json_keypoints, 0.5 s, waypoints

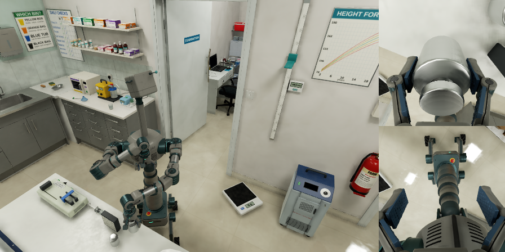R 313 30 1177, 0 0 -100, 0 -100 0, 96. L 575 -58 969, 1 0 -100, -18 -98 -1, 67. Base. Camera 1368 219 2186, -84 8 -54, 10 100 0
{"right": {"points": [313.2, 29.4, 1296.6, 312.8, 87.6, 1176.7, 312.9, -28.4, 1176.6]}, "left": {"points": [573.9, -58.5, 1088.7, 567.2, -100.8, 968.5, 582.9, -15.4, 968.9]}, "base": [0.0, 0.0, 0.000]}

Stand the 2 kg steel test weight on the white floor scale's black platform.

{"right": {"points": [311.9, 32.7, 1296.8, 311.8, 90.7, 1176.8, 311.8, -25.3, 1176.9]}, "left": {"points": [466.1, 93.7, 1097.6, 465.0, 55.0, 977.6, 466.1, 132.1, 977.5]}, "base": [-0.2, 0.0, 0.000]}
